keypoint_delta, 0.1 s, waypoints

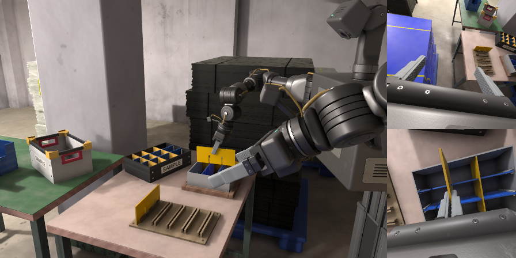R 102 524 1335, -33 94 13, 36 0 93, 3. L 69 225 497, -72 56 40, 50 1 87, 110. Camera 681, 0 30 96, 100 0 0

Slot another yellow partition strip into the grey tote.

R497514501503500504500500496 L500500502498500498500500497
